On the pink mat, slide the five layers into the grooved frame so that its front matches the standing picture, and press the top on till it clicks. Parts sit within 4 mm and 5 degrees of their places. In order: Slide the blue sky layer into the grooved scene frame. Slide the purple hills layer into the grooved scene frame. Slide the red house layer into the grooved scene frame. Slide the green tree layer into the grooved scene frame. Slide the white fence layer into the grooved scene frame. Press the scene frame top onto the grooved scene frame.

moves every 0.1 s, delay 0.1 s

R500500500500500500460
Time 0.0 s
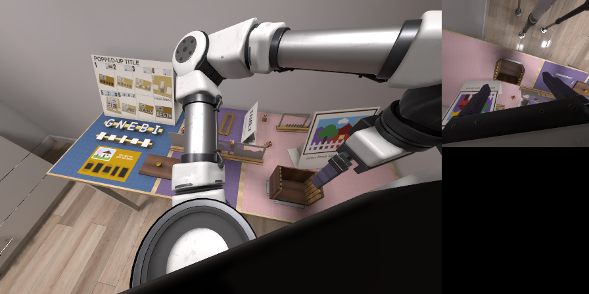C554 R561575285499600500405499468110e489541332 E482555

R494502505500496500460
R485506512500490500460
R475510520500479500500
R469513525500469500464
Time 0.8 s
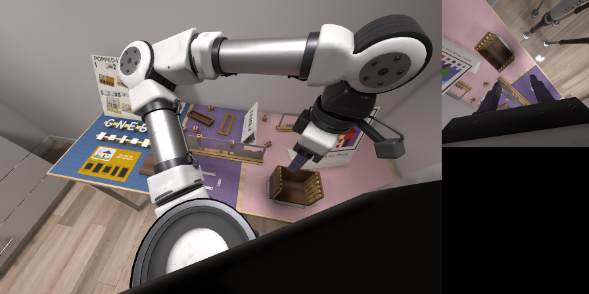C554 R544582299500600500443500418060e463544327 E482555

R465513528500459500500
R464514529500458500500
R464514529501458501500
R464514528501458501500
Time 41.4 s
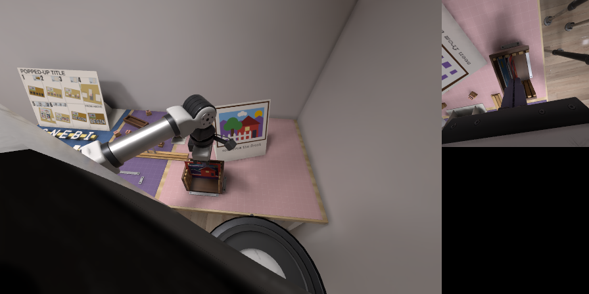C551 R487622324500600499491498400001e420566264 E528551

R500526500
R500517500
R500511500
R499508500
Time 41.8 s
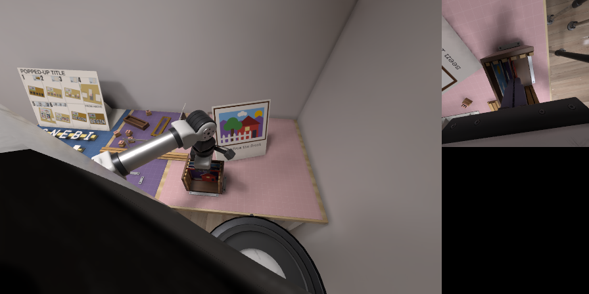C551 R487632324500600499491499400001e420572264 E528551

hold
R500502500
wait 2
R500501500500500500510
R500501500500500500507
hold
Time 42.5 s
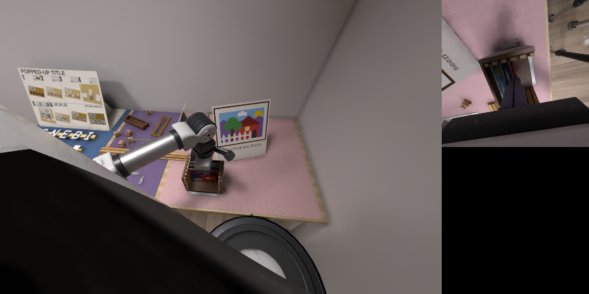C551 R487633324500600499491499400001e420573264 E528551

R500500500
hold
R500497500
R500486500
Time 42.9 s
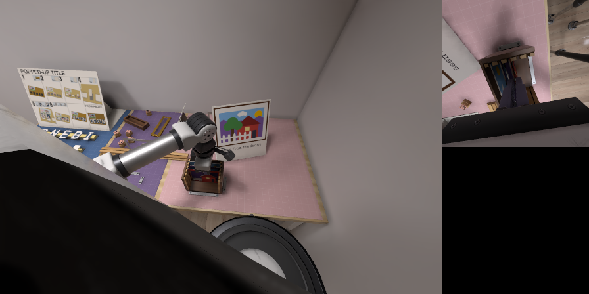C551 R487633324500600499491499400006e420573264 E528551

R499473500500500500540
R497462501500500500540
R493460502500500500540
R476468509500500500540
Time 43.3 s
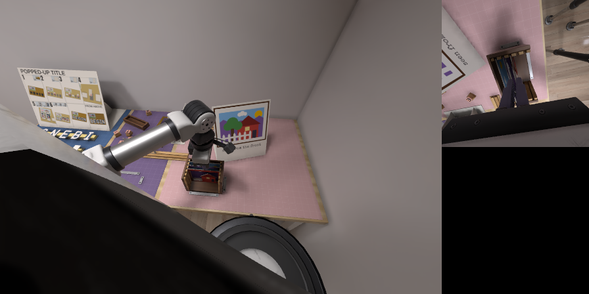C551 R486621324499600499491499400006e420568264 E528551

R459481516500500500540
R447493520500500500540e496509481
R444499521500500500527e496528489
R443502521e496543496
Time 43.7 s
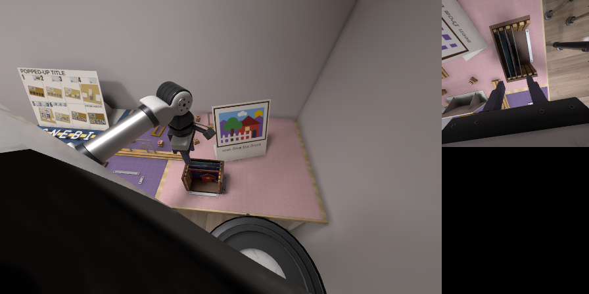C551 R469614330500600499491499400046e419566258 E528551

R443502521
R443503521e500522500
R443502521501499501500
R444503522
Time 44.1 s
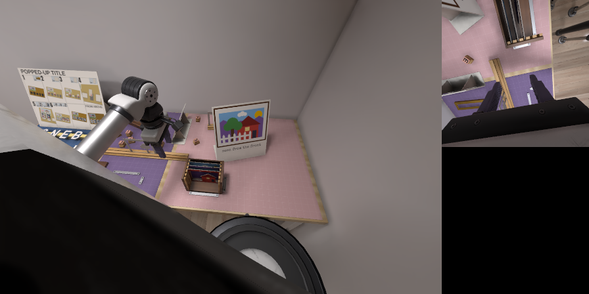C551 R447615338501600499491499400059e419579256 E528551

R443502522
R444501522
R444502522
R447505521
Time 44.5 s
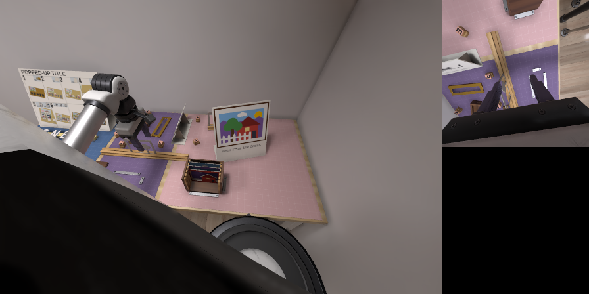C551 R424616347501600499492500400059e419579259 E528551

R452508519
R467515513
R483519507
R494515503
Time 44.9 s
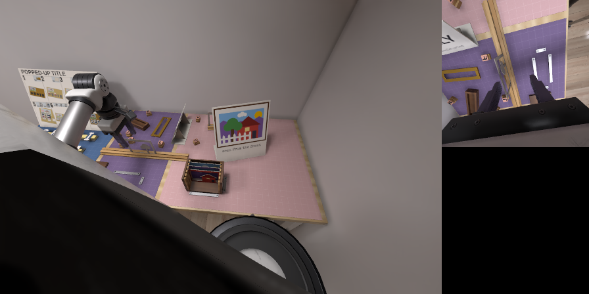C551 R407620353501600499491499400059e420578266 E528551

hold
hold
hold
hold
R502503510499500500461
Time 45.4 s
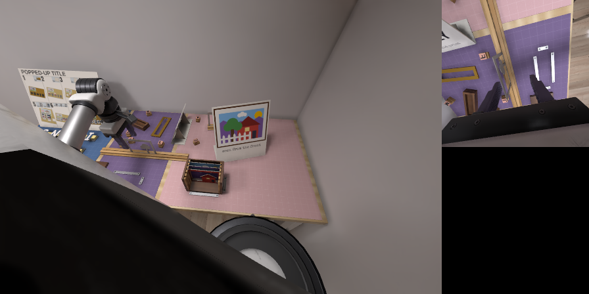C551 R406623353500600500491500400059e420579266 E528551

R504506520
R506511524498501500500
R505513520498501500500
R503516513
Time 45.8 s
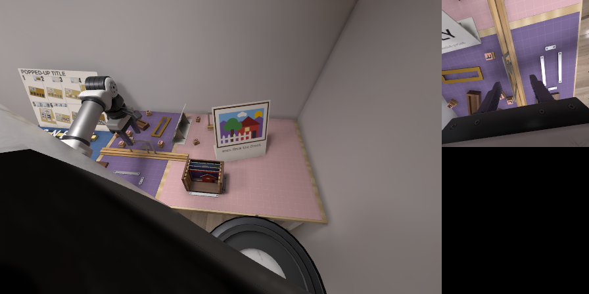C551 R408626360500600497491497400057e422579272 E528551

R501517507e501491504
R500518502
R499514499
R500510499500500500500
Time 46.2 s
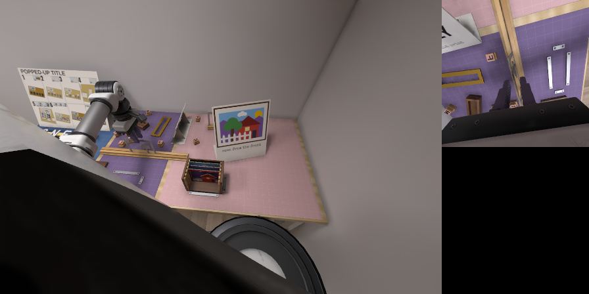C551 R408632363500600497491497400020e423577276 E528551

hold
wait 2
R500500500500500500479
hold
hold
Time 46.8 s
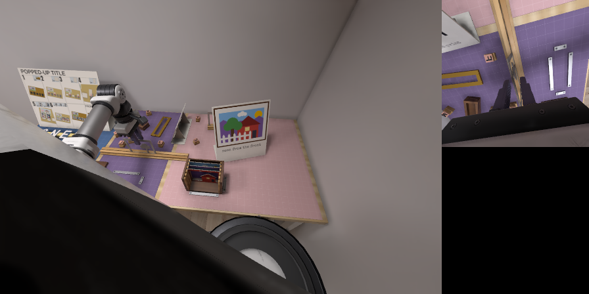C551 R408634363500600497491497400020e423578276 E528551

hold
hold
hold
R500494501
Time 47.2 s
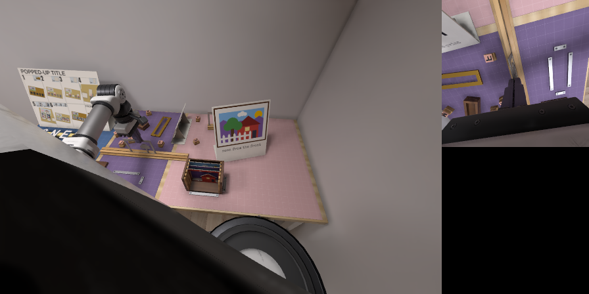C551 R408634363500600497491497400001e423578276 E528551

R500485501
R500472501
R500461501
R502451501500499500500
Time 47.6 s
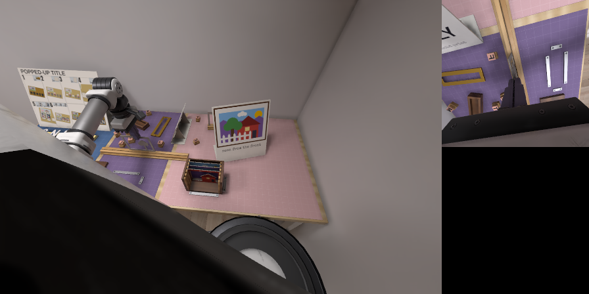C551 R408626363500600497491497400001e423575276 E528551

R504445500500496500500
R511445498500488500500e505465499
R521450494500477500500e504463494
R529462489500468501500e502469488
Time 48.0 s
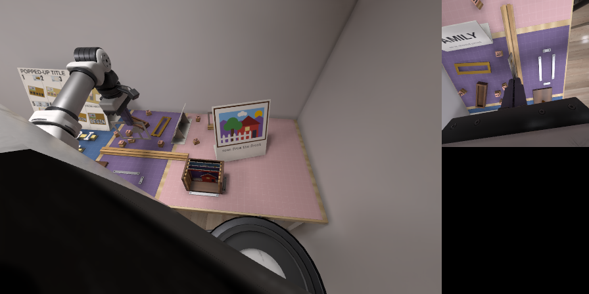C551 R411604363500600497502497400001e424563277 E528551

R534477487500462501500
R536491486500459501500
R536497486500458500500
R536500484500458500500
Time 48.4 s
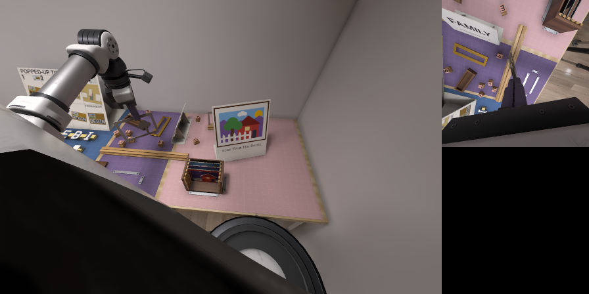C551 R425596358499600497552498415001e425554272 E528551

R536501483500458500500
R535500483500458501500
R534500482500458501500
R534501481500458500500e499494486
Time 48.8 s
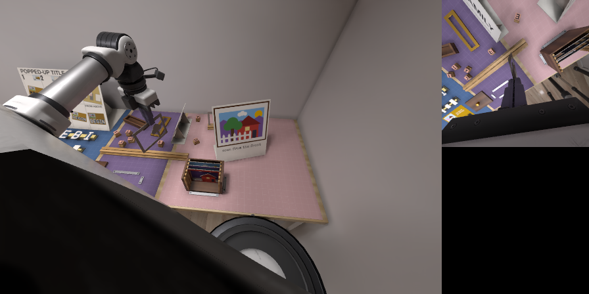C551 R439596351499600497591500458001e424549265 E528551

R533501480500458500500
R533500480500458500500
R532500479500458500500e502489487
R532500477501458500500e498501489
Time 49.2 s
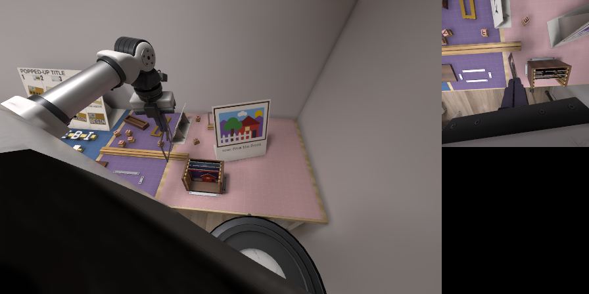C551 R453596343499600497599501515001e425545260 E528551

R530501476500458500500e496507490
R530500476500458500500e494515494
R530500475500458500500e491528499
R530500474500458501500e490531501
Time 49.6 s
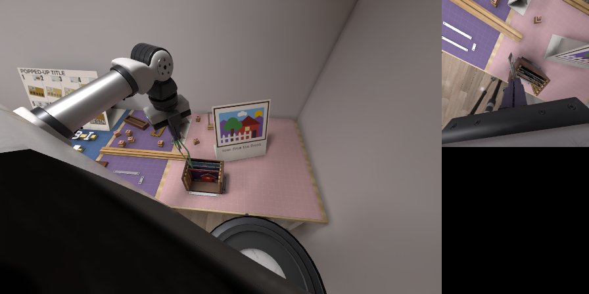C551 R465596333500600498574501567001e424547256 E528551

R529501474500458500500e493526502
R527504476500461500500e496516501
R523509479500466500500e497514501
R517514485500475500500e498514503
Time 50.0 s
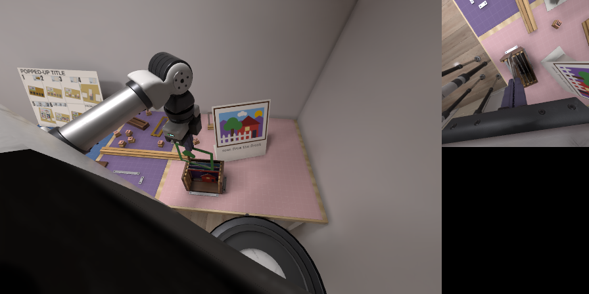C551 R477597323500600499528501596001e421557256 E528551

R509519492499486500500e497517503
R504517497499494500500e497514502
R501510499e499506501
hold
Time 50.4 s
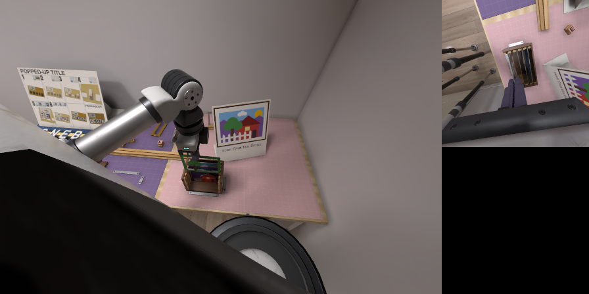C551 R480604320499600499509501600001e420563257 E528551

hold
hold
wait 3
R499503501
R499506502
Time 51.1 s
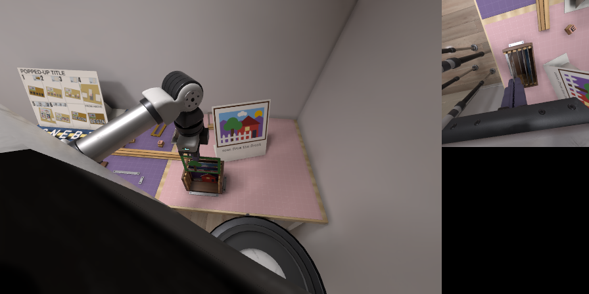C551 R480604320499600499509501600001e420563257 E528551

R499509502
R500511501
R500517500
R500524500
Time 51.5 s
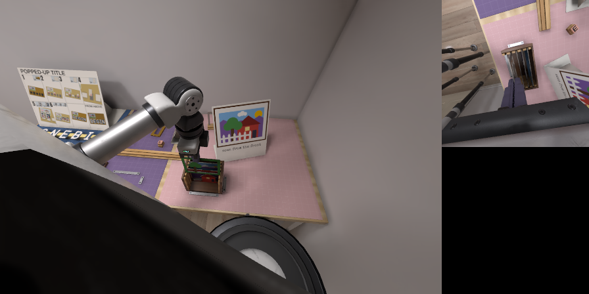C551 R480608321499600499509502600001e419564257 E528551

R499532499e498524499
R499538499
R499539500
R500535500e500544500
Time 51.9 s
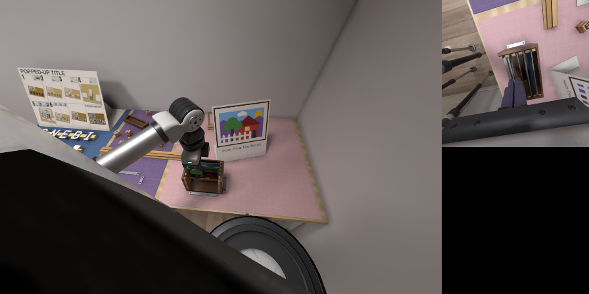C551 R480622320500600498509502600001e419572256 E528551

R500526500e501547500
R500518500e503537501
R499511500e503519501
R500509500e502517500
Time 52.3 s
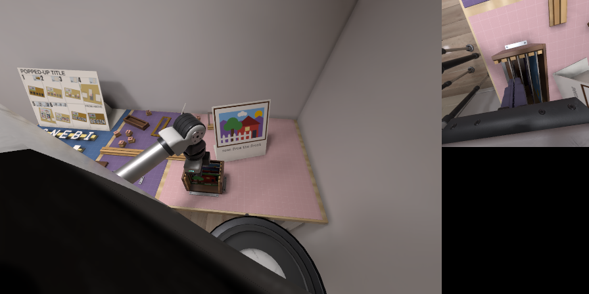C551 R480631320500600499509501600001e419587256 E528551

Re502511501
R499503500500500500500
hold
hold
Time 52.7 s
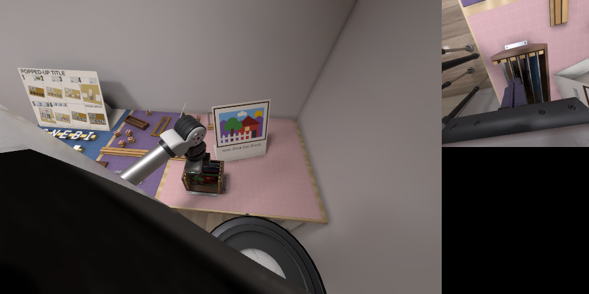C551 R480632320499600499509501600001e420592257 E528551

R499502500500500500510e500494500
R500501500500500500507e498490498
Re499492499
R500500500
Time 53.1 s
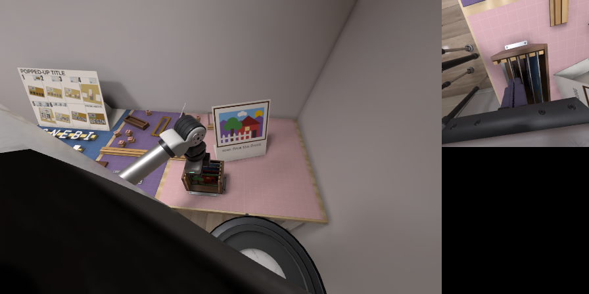C551 R480632320499600499509501600006e420590256 E528551

hold
R500497501
R500487500e498481501
R500474500500500500540e497462501
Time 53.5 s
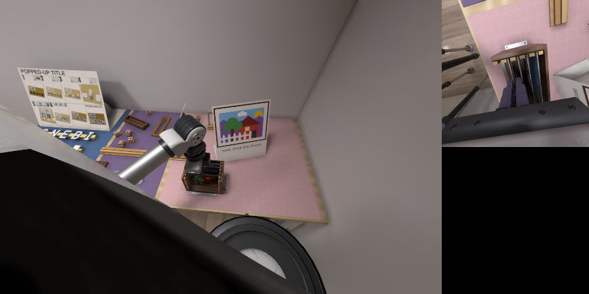C551 R480632320500600499509501600005e419589256 E528551

R500463501500500500540
R500460506500500500540e501451504
R499466522499499500540
R498473539499498500533
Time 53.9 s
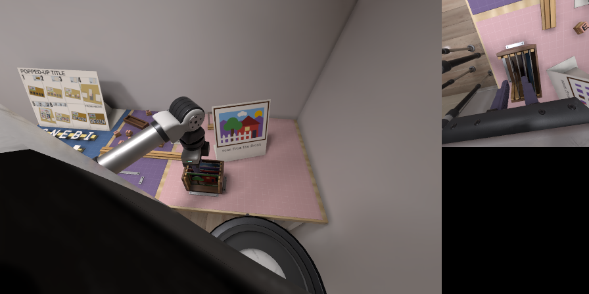C551 R479617322499600499509501600034e419574257 E528551

R498483552500498499500
R497491557501498500500
R498495558500498500500
R498495558500498500500
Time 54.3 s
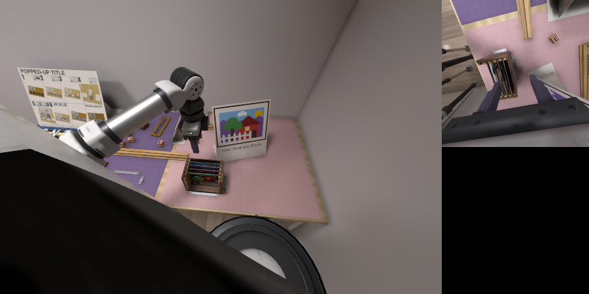C551 R478611343499600499506501600060e422565272 E528551

R498495558501498500500
R498495558501497500500
R499496558501497500500e523500541
R501498558501498501500
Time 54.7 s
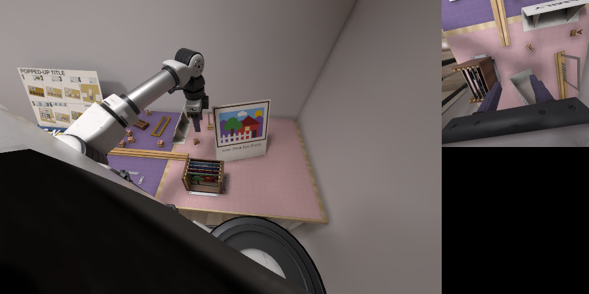C551 R478608366500600498503502600060e430562289 E528551

R503500558501498501500
R506501558501497501500
R510504557501497500500
R515507556501498500500
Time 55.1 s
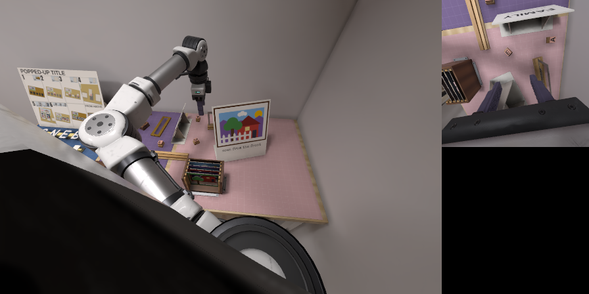C551 R479608389500600498499502600060e442562306 E528551

R521512553501498500500
R526517549501498501500
R528522541502498501500
R526525533502498501500
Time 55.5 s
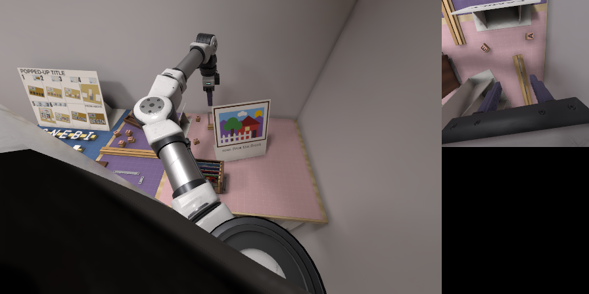C551 R488612410500600498496502600060e462564323 E528551

R517526521
R508524511
R501516504
hold
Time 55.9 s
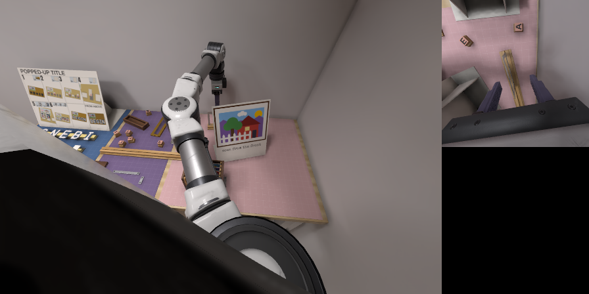C551 R494622418500600500495500600060e474568330 E528551

R500501500
hold
hold
R500507491499500500461
R501514484498499500500
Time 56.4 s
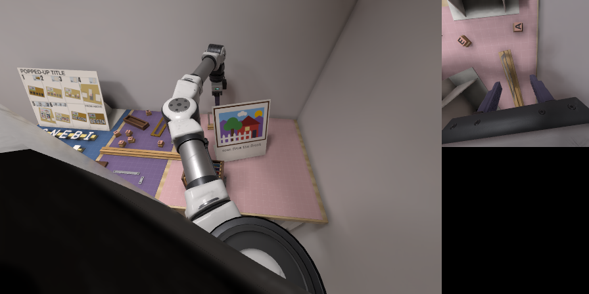C551 R494623418500600500495500600060e474569330 E528551

R500519484
R500519491498500499500
R500520496
R501518499
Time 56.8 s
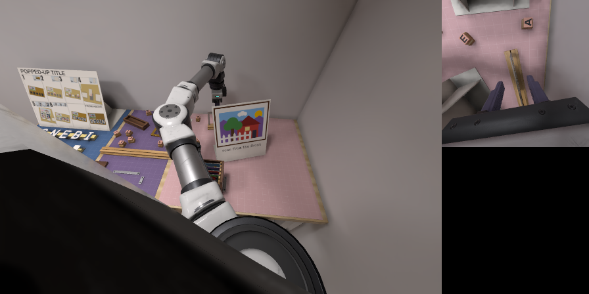C551 R494630412500600497494503600041e468572327 E528551

R500512499
hold
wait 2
R500500501500500500479
hold
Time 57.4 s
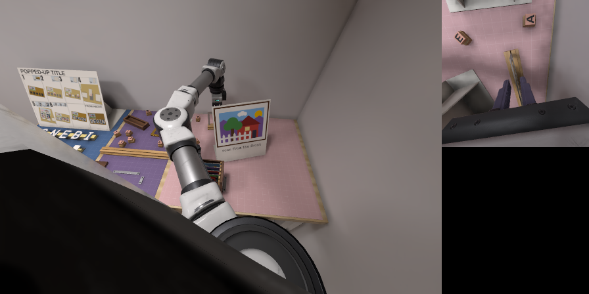C551 R494634412500600497494503600021e468575327 E528551

hold
hold
hold
hold
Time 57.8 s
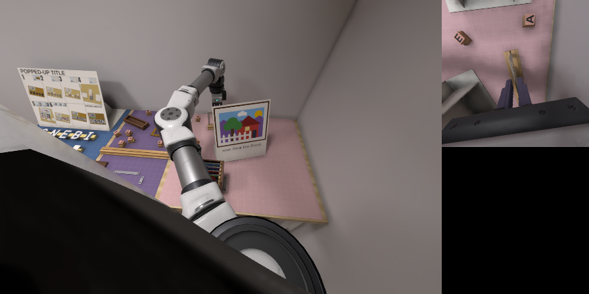C551 R494634412500600497494503600004e468575327 E528551

R500498500
R500490500
R500479500
R500465501
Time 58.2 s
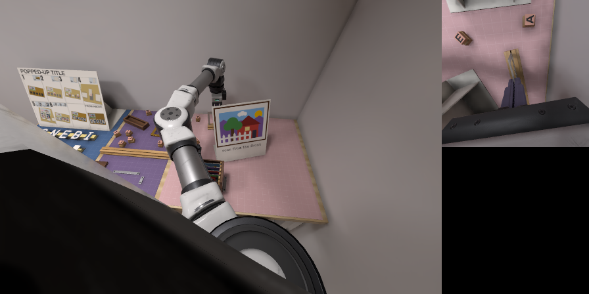C551 R494633412500600497495503600001e468574327 E528551

R500455501
R498446499500502500500
R492444496500506500500
R483445491500512500500
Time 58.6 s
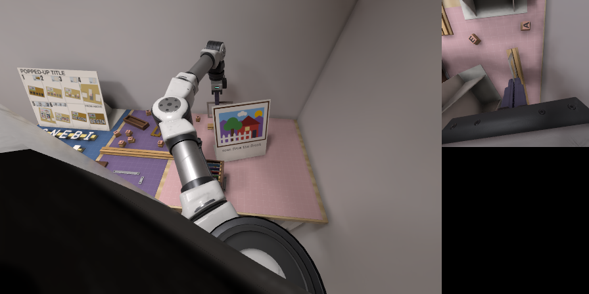C551 R494616412500600497495503600001e470566327 E528551

R474451485500518500500
R465460478500525500500
R459469473500530499500
R458478468500535499500
